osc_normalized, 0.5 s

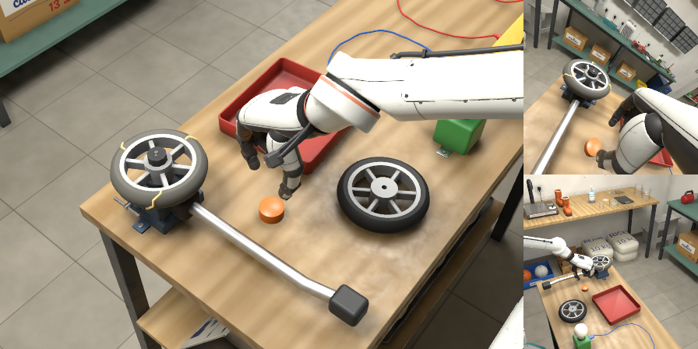R 591 54 105, 0 0 -100, 98 -20 0, 35, tips 21 27 176, 21 105 178, 9 62 105, -14 57 92, -31 56 84. Camera 171 565 878, 42 -49 -76, -77 -64 -1

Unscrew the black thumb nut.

[0.418, 0.272, 0.427, -0.010, 0.010, -0.263, 0.59, 0.000, 0.035, 0.000, 0.001, -0.023, 0.000, 0.000, 0.000, 0.000, 0.000, 0.000, 0.010, 0.000, 0.000, 0.000]
